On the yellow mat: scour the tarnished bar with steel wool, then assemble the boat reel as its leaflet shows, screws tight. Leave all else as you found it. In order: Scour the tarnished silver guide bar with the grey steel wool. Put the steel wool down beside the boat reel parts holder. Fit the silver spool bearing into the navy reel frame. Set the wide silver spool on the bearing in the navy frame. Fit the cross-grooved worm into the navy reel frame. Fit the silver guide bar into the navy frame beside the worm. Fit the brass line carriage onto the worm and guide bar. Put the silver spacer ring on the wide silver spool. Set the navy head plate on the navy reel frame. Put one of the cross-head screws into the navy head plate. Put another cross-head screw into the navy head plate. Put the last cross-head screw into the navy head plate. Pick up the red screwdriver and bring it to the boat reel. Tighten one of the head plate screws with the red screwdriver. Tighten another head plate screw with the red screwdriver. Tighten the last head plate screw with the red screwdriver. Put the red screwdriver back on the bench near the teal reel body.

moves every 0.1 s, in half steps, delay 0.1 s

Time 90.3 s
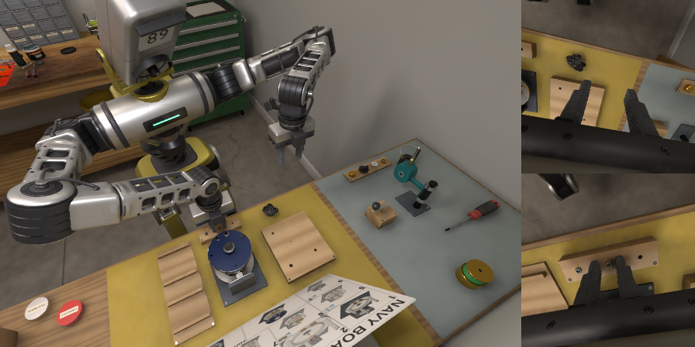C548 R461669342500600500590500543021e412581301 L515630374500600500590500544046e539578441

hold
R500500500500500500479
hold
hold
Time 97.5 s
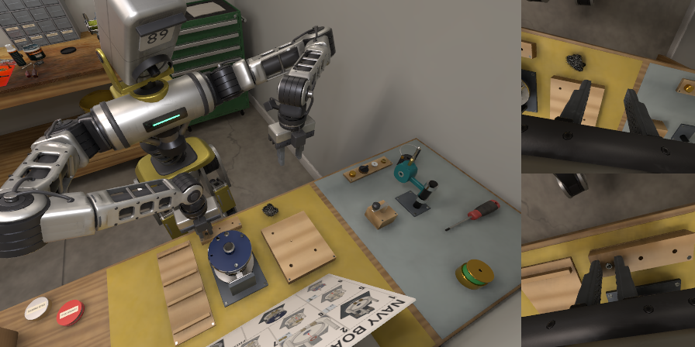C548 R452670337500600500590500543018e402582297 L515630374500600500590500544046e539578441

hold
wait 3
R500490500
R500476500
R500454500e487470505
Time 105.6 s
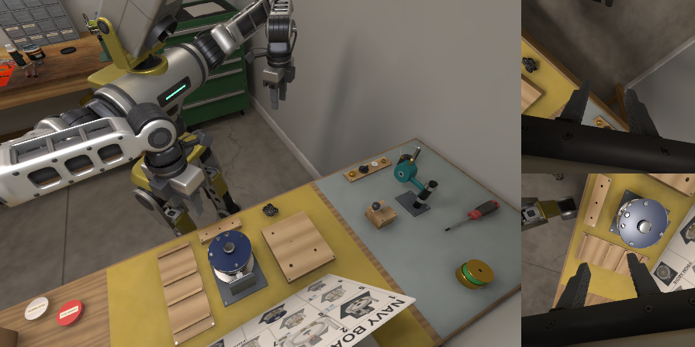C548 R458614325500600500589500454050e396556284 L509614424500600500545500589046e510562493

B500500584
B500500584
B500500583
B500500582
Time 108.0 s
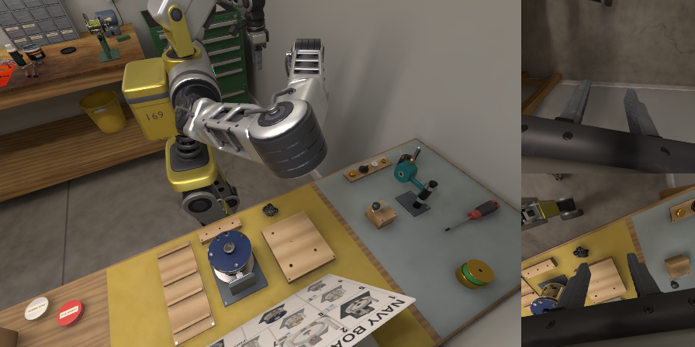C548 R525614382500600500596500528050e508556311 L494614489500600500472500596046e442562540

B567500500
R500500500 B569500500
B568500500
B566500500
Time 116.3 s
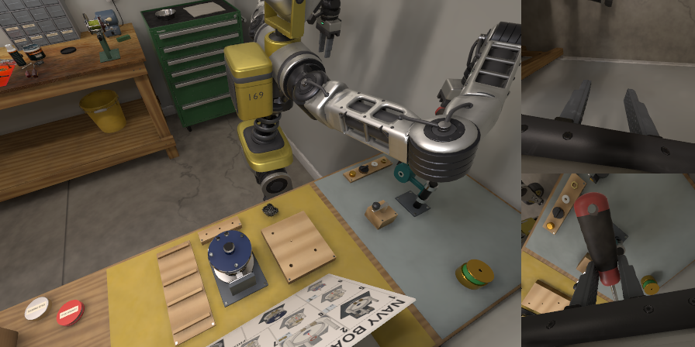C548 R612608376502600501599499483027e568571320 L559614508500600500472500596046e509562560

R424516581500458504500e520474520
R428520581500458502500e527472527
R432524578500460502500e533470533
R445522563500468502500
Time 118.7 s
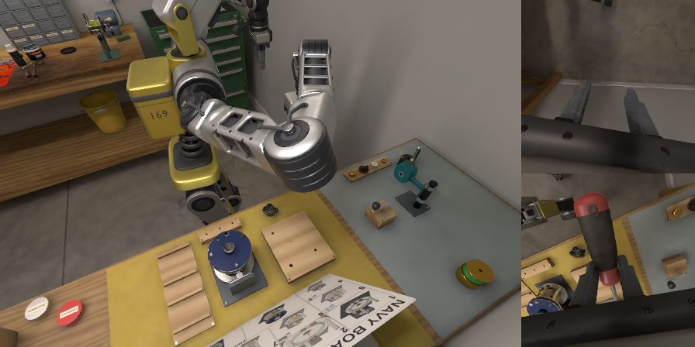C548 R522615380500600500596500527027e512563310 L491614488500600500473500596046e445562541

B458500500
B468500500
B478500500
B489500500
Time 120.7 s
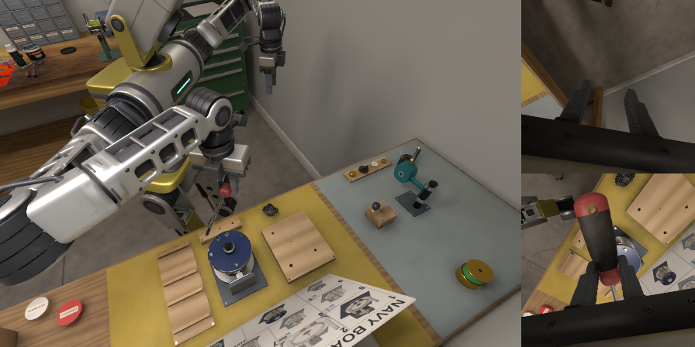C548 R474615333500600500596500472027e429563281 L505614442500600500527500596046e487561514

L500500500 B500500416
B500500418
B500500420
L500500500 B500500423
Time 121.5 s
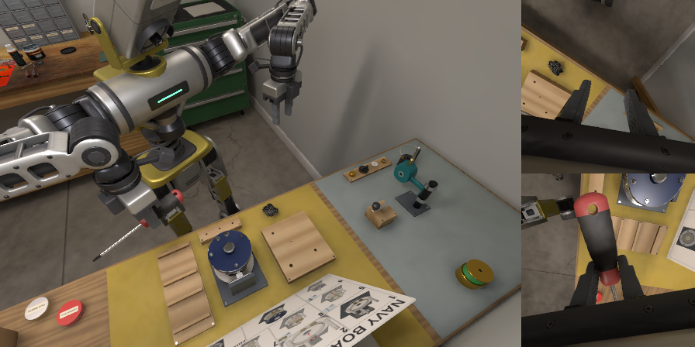C548 R435615316500600500574500432027e370563289 L511614399500600500567500574046e528561471

B500500450
R502498502 B500500457
B500500465
L500500502 B500500473
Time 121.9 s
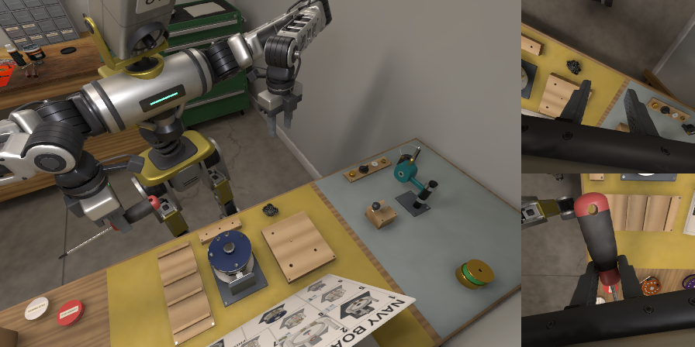C548 R422615314500600500563500423027e353563298 L508614386500600500577500564046e536561453

B500500481
B500500490
R502500500 L502500502
hold
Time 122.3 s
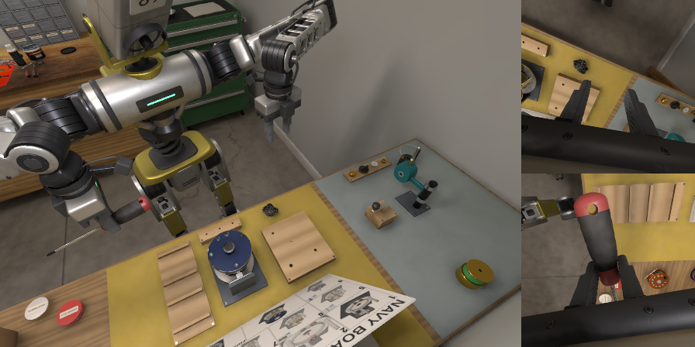C548 R417615314500600500560500420027e346563302 L507614382500600500580500560046e538561446

hold
hold
hold
R511500493505500494500 L493494489495500506500
R525502486509498489500 L484488476493498511503
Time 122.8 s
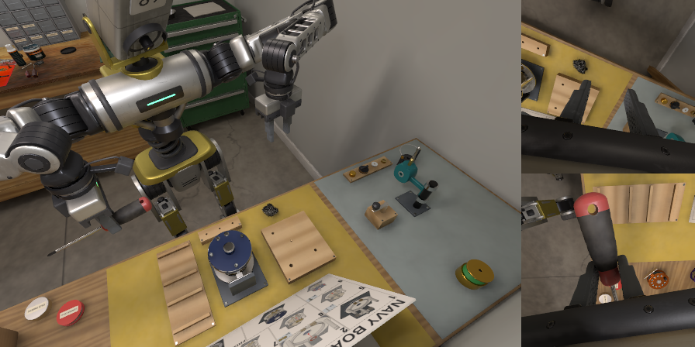C548 R418615314500600500560500420027e347563301 L507614382500600500580500560046e538562447

R546504484514498481500 L474480457486498517500
R563506490519498476500 L467472444482498522500
R576506502521496472500 L464468440479498526500
R579506512521496470500 L462466438479496528500
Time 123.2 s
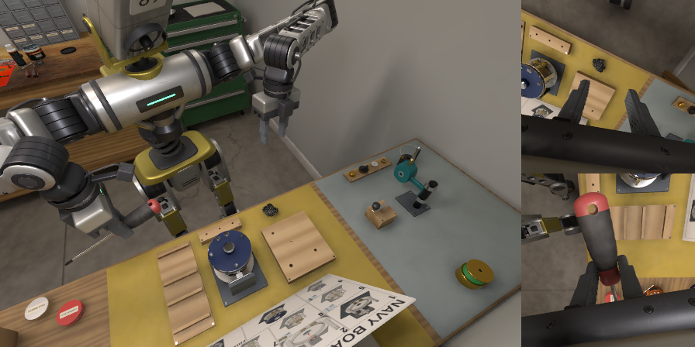C548 R427615312512599510561501420027e348565300 L502610374489599491579514560049e539561444

R578506520523496470500 L462466438479496528500
R576506526523498470500e525510486 L462464438477498528504e498494480
R577506530523498470500e527512487 L462464438477498526500
R575506532523498470500e529516487 L462464438477496526500
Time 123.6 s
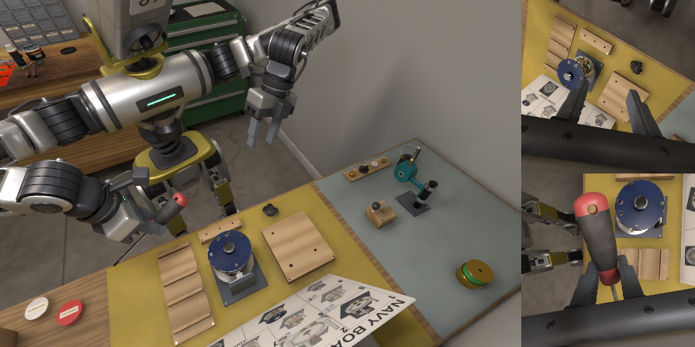C548 R443617315532591527563501422027e354567297 L494603361470592476572539558053e539560440

R573506533523496472500 L462464438477496528500
R569504533523496472500 L464464438477496526500
R556502528518498478500 L465470444479498524500
R536500520514500485500 L465482450484498520503
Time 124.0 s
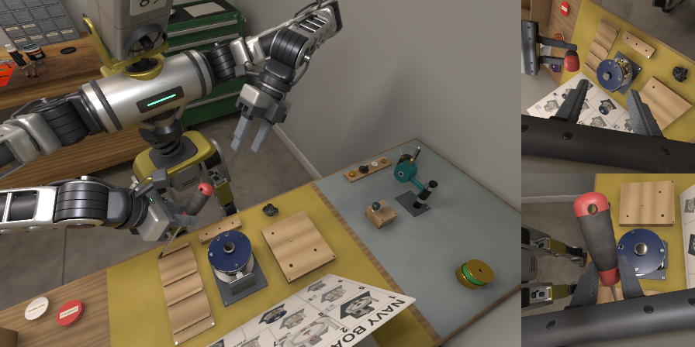C548 R459618322548577542565501424027e360572294 L486595347454580461561560551053e540560435

R517500512507500493500 L468502459489498513500
R506500505 L471520469
L472530475498500502500e499496472
L476532478e497494472
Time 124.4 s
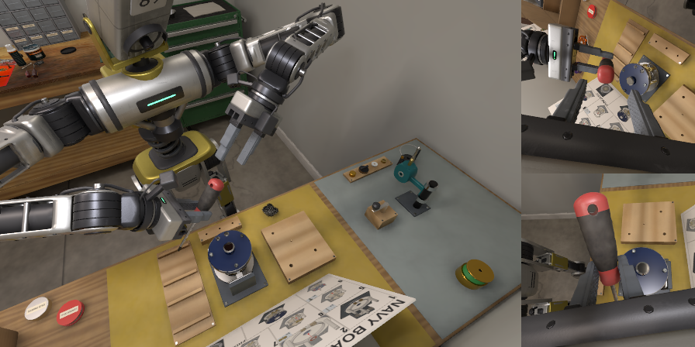C548 R464619325553571546565501424027e363574293 L479595338447571454554570547056e540562428

L481526484
L487518491
L492508495
hold
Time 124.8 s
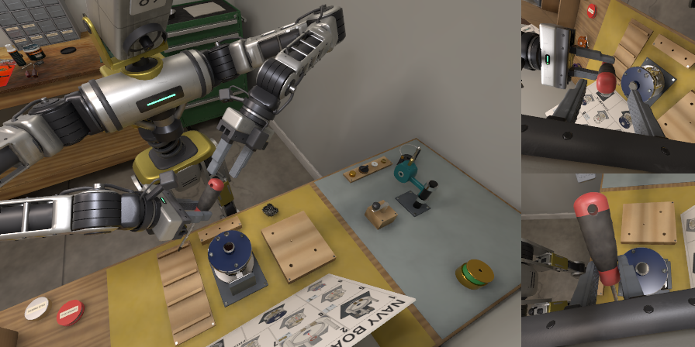C548 R464619325553571546565501424027e363574293 L475600335446571454554571546056e539561423

hold
hold
L494508495
L489518489
L478530480
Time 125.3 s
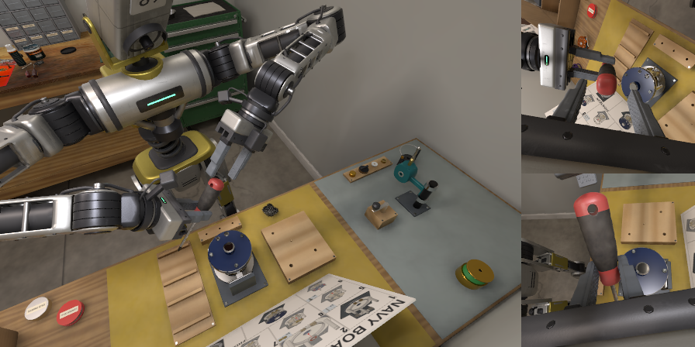C548 R464619325553571546565501424027e363574293 L474601334447571454554571546056e539561422

L473538473
L469542471
L469540473
L474534479
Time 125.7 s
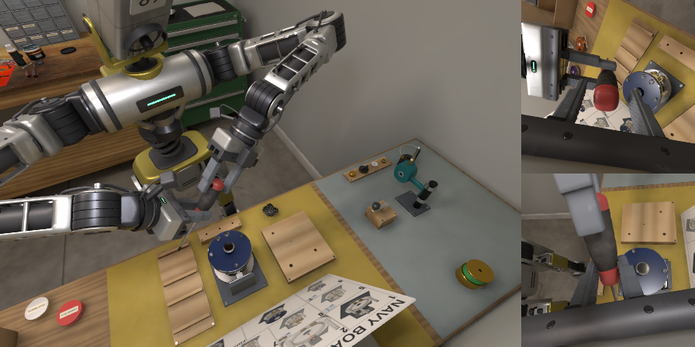C548 R464619325553571546565501424027e363574293 L469608329446571454554571546056e538562414

L481522486e492500475
L491512493e495496487
Le498496498
hold
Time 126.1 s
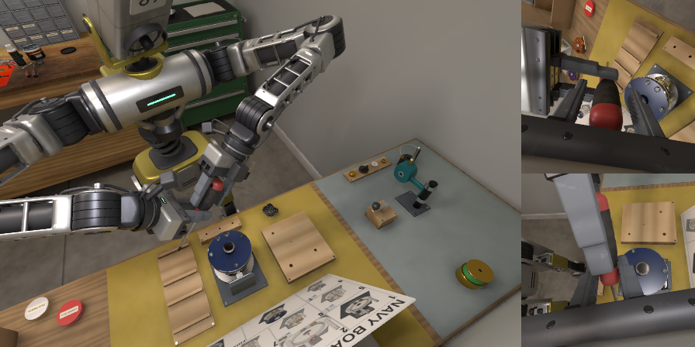C548 R464619325553571546565501424027e363574293 L465614326447571454554571546056e536562408

L500498500500500502460
L500498500500500500460
L502500500500500500460
L502502502500502500471
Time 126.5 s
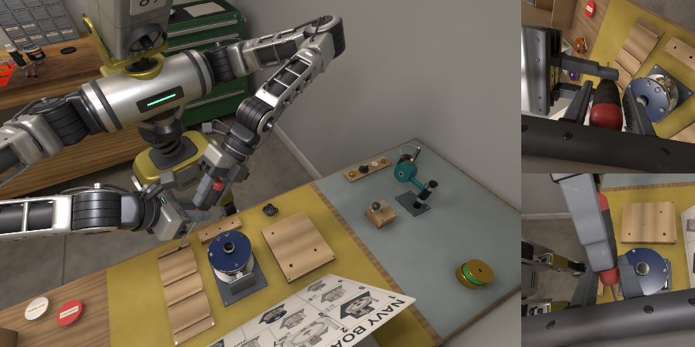C548 R464619325553571546565501424027e363574293 L465613325446570454553571546029e536562408

hold
R498498500500498498500
hold
hold
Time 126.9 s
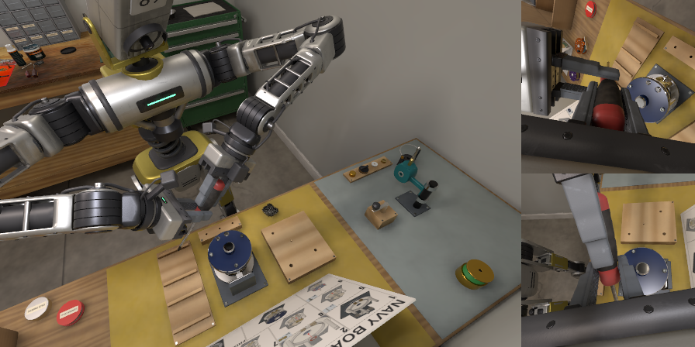C548 R464619325553571546565501424027e363574293 L465614326446570454553571546029e536562408

hold
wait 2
R498498500500498498528
hold
R500500500 L500500500500500500500
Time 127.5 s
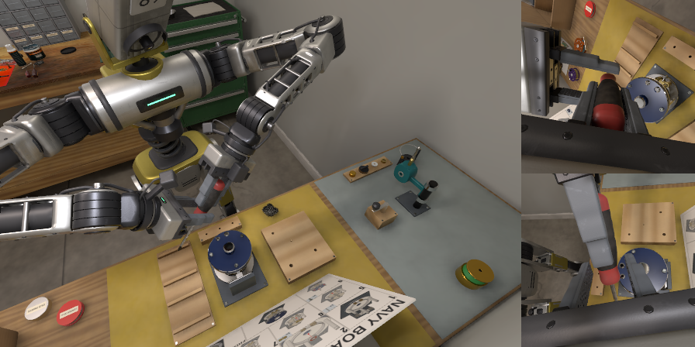C548 R464618325553571546565500424055e363574293 L465614326446571454554571546029e536562408

hold
R496494498
R487484491
R476470479
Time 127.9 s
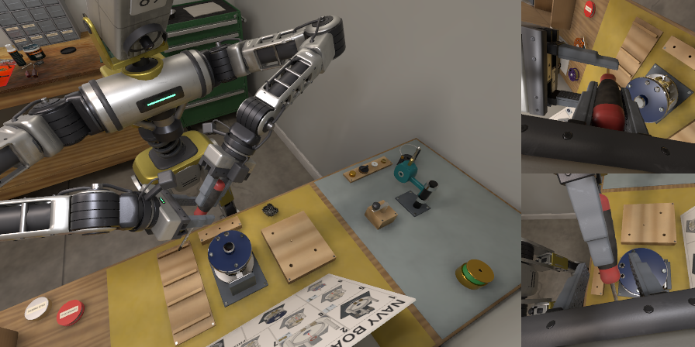C548 R463618324553571547566500424055e362574293 L465614326446571454554571546029e536562408

R465458468500502500500
R459458466502506496500 L500496496502498498500
R457472468505510488500 L503490494509498495500
R457492470508514483503 L503484490515496487500
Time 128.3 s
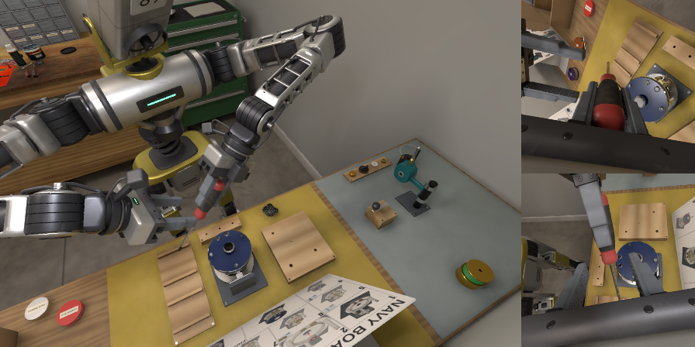C548 R456610318556569546563499423055e354574295 L465613325447572455554570547029e536562408

R459504472510520479500 L504478484522492482500
R459510472512522477505 L504476480526490479500
R459512472513522475500 L504474478528490477500e448446453
R459512472513522475500 L504478478528490477500e441450450
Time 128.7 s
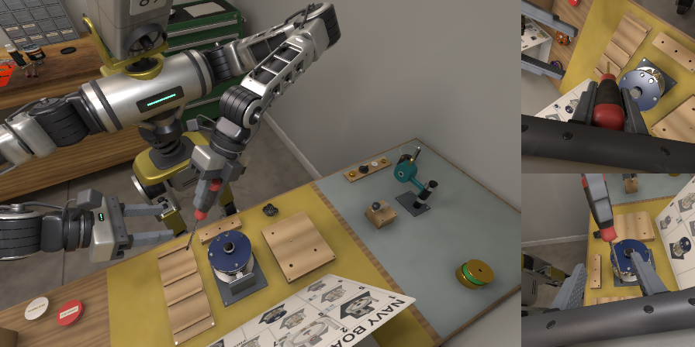C548 R447610312573555541551497414060e338581303 L466609322460585466559553561029e530554401

R456512474513522475500 L502482478527488475500
R457510472513522475503 L500488476527488475500
R457510472512522477500 L501492474527488475500
R457510472510522477500 L497500474525488474500
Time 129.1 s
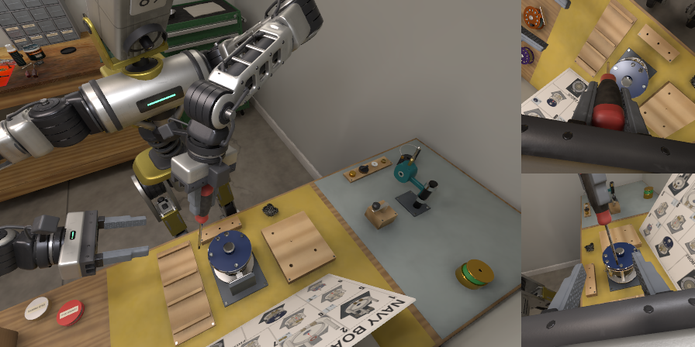C548 R438613306587537532535497407063e325585315 L466606317479596482561527574029e517545390

R457510472510522477500 L492508475523490474500
R460510474510518479500 L488512479520490478500
R472508479508514485500 L486512482516492483500
R483504486503510490503 L491510489509496489500
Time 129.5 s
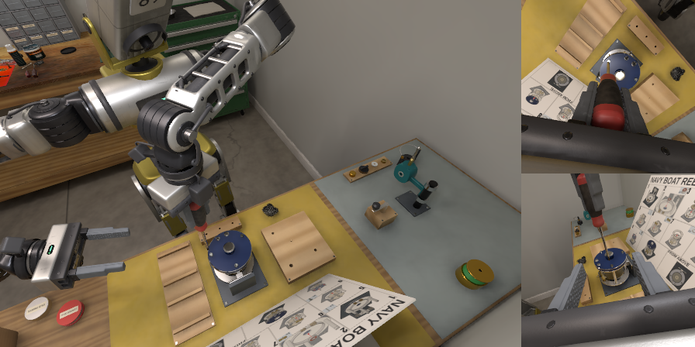C548 R429615300596520520521500402063e317586325 L464607312497600498558504582029e501544378

L496504496
hold
hold
hold
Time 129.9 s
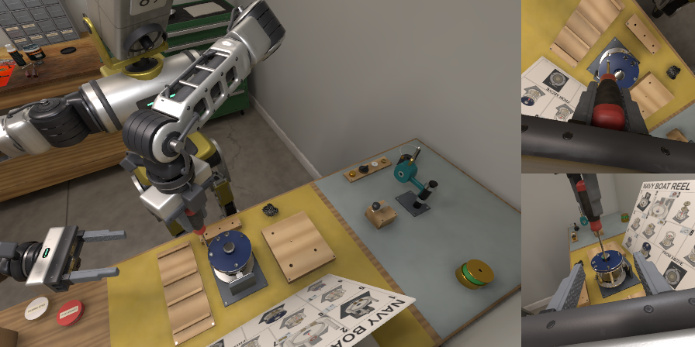C548 R427615299597517517518500402066e316586327 L463608311500600500557500582029e497545374

hold
hold
L502508500500466500500e492492501
L502516498500432500500e488486503
Re500506500 L502512500500418500500e486486503
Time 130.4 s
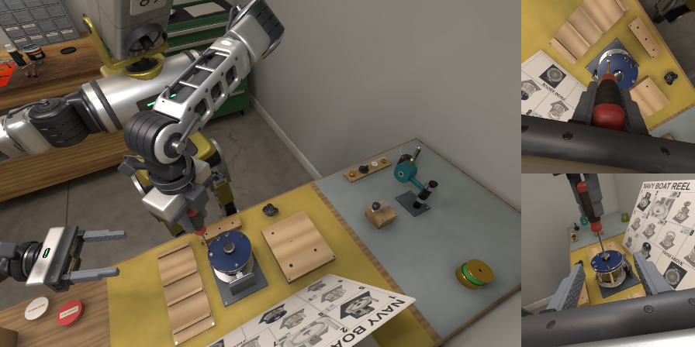C548 R427615299597518518518500402066e316586327 L464609311500600500542500591029e496544375

L502504502500416500500e489486505
L502500502500416498500e498496502
L500500502500422498500
L500500500500452500500
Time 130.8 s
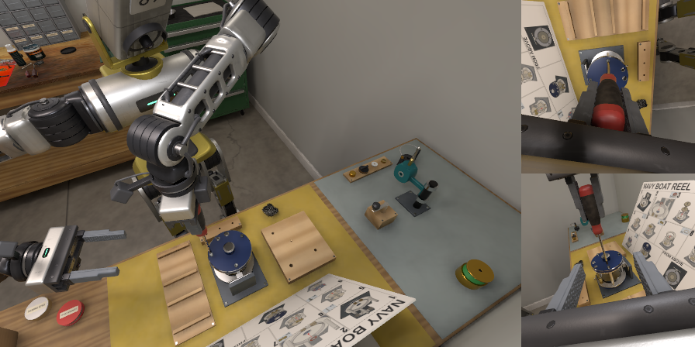C548 R427615299597517518518500402066e316586327 L464610311500600500483500599029e494542375

L500500500500482500500
hold
hold
L500502500
L498506500
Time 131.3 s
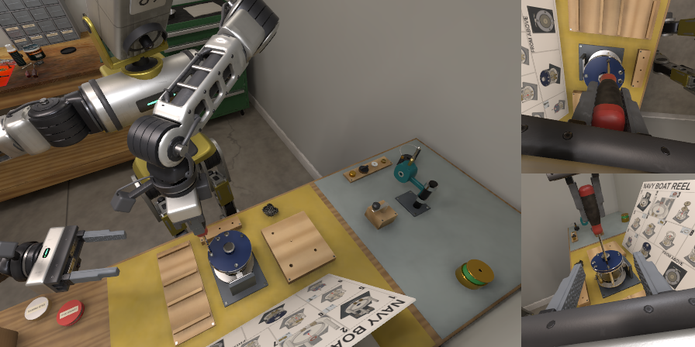C548 R427615299597518518518500402066e316586327 L464610311500600500469500595029e494542375

L498512500
L500516498500508500500
L500512498500546500500
L500506500500586502500e517518496
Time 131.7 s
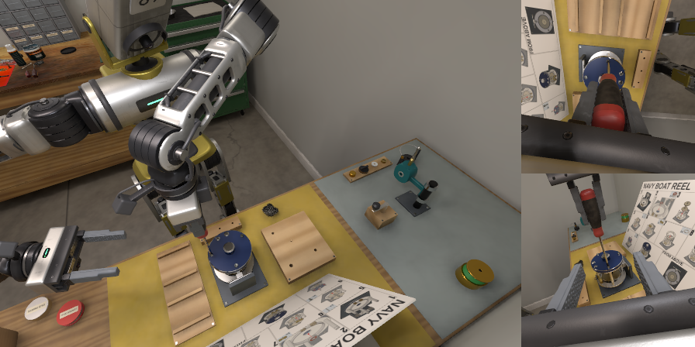C548 R427615299597518518518500402066e316586327 L464612311500600500471500596029e494543374

L500508498500608502500
L500508498500612500500
L498508498500612500500e517524494
L500508498500614502500e515522493
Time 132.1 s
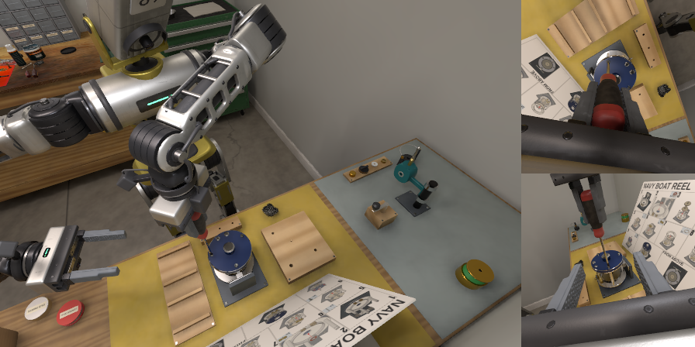C548 R427615299597518518518500402066e316587327 L463613311501600500539500592029e498547373

L498508498500614502500e515524493
L498508500500614500500e515524493
L498508500500612500500e515524493
L498508500502612502500e513524493
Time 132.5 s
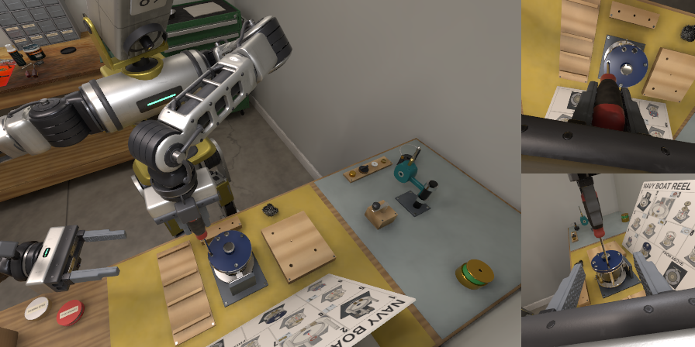C548 R427615299597518518518500402066e316587327 L463613311501600500594500534029e500551372

L500508500502614502500e511524493
L500508500502614502500e511524495
L498508502500614500500e511522495
L498508502500612500500e511522495
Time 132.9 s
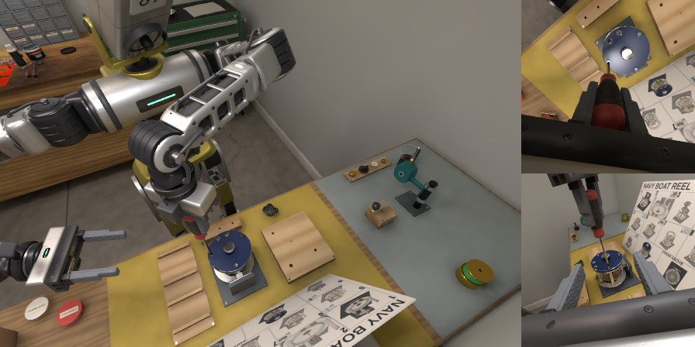C548 R427615299597518518518500402066e316587327 L463613311500600500589500454029e502555371

L500508502500612500500e509520495
L500508500502614502500e508520497
L500508502502614500500e508522497
L500508502500614500500e508520497
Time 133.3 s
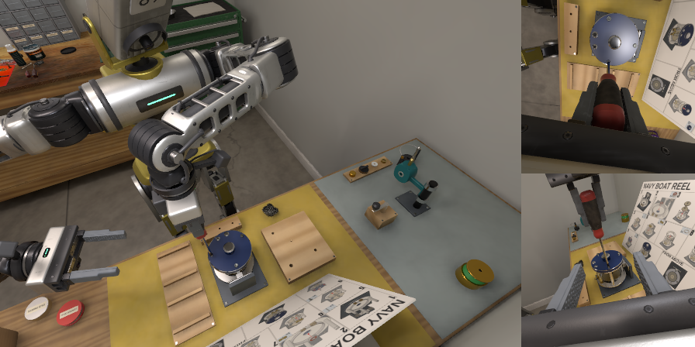C548 R427615299597518518518500402066e316586327 L463613311500600500527500404029e504559370

L502508502500614500500e508520497
L502508500502612502500e506518497
L502508500502612500500e504518496
L502508500500614500500e504518496
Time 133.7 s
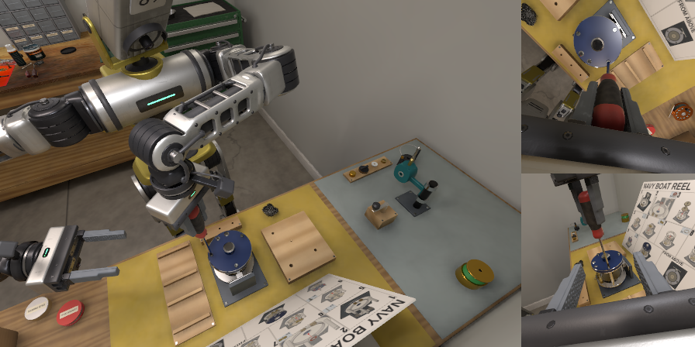C548 R427615299597518518518500402066e316586327 L463613312500600500448500414029e505562370

L502508500500614500500e506516499
L502508500502606500500e504514498
L502508500500568500500
L502508500500526500500
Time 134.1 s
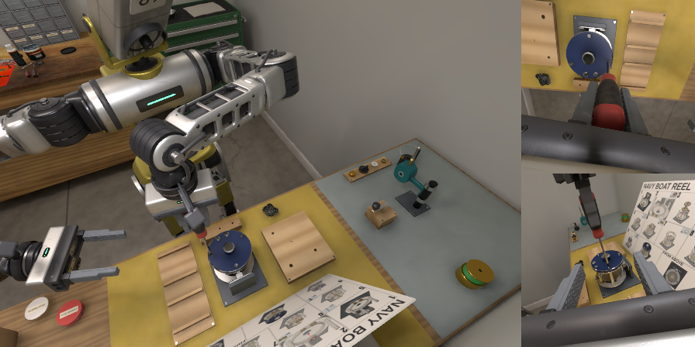C548 R427615299597518518518500402066e316586327 L463613312500600500403500478029e506565369

hold
hold
L500498498500482500500
L500490500500458500500
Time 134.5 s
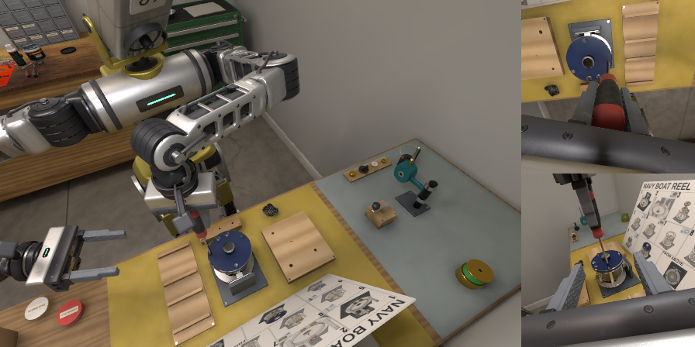C548 R427615299597518518518500402066e316586327 L463613312500600500401500489029e506565369

L498488500500426500500
L498494500500400500500e496482504
L498498500500390500500
L500498500500388500500
